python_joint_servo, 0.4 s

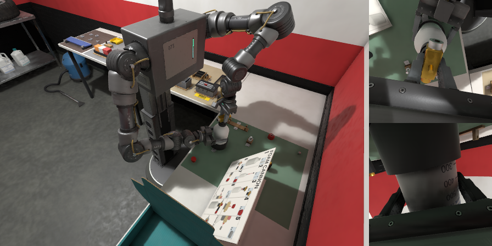R joints 13 24 -77 99 14 -4 -159, 377 64 89, 51 84 -18, -85 52 0, 87. L joints 109 -1 -126 123 -49 -2 -88, 374 59 224, 0 0 -100, -91 42 0, 26. Torso joints 921. Base. Camera 681 -568 907, -47 49 -73, 74 68 -1
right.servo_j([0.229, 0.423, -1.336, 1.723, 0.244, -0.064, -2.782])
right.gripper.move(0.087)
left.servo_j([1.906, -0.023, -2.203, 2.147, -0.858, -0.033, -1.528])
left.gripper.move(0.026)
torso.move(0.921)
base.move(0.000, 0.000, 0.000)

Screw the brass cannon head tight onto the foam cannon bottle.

right.servo_j([0.229, 0.421, -1.336, 1.722, 0.243, -0.063, -2.781])
right.gripper.move(0.084)
left.servo_j([1.930, -0.040, -2.243, 2.141, -0.801, -0.018, -2.499])
left.gripper.move(0.000)
